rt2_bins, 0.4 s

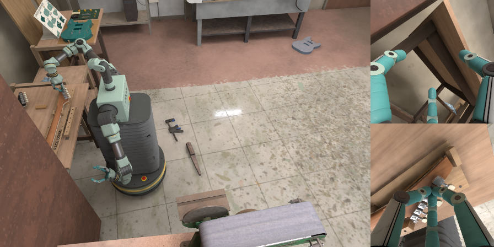R 493 -291 925, 0 0 -100, -89 -45 0, 3, tips 0 -11 147, 6 5 148, -9 5 148. L 225 320 629, 82 -1 57, -57 -6 82, 104, tips 0 60 146, 52 -30 147, -52 -30 147. Base. Camera -398 1419 2339, -4 -66 -75, -100 9 -3

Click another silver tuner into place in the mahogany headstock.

0 121 143 131 128 129 128 247 128 128 128 134 126 126 131 126 125 128 128 128 128 128 128 68 128 128 128 128 128 128 128 128 128 128 128 128
